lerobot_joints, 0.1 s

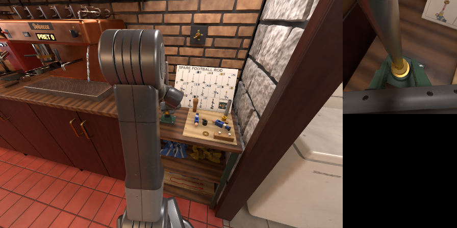R joints 22 23 93 26 28 -38, 564 -219 66, 64 -4 -77, -6 -100 0, 41. Torso joints 280. Base. Camera -86 -28 530, 77 -25 -59, -31 -95 0
{"j1.pos": 22.1, "j2.pos": 23.3, "j3.pos": 92.9, "j4.pos": 26.3, "j5.pos": 27.7, "j6.pos": -38.2, "grip.pos": 37, "t1.pos": 280.5, "forward.pos": 0.0, "left.pos": 0.0, "turn_left.pos": 0.0}

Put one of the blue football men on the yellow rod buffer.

{"j1.pos": 22.9, "j2.pos": 21.8, "j3.pos": 94.4, "j4.pos": 27.0, "j5.pos": 28.0, "j6.pos": -39.4, "grip.pos": 37, "t1.pos": 280.5, "forward.pos": 0.0, "left.pos": 0.0, "turn_left.pos": 0.0}
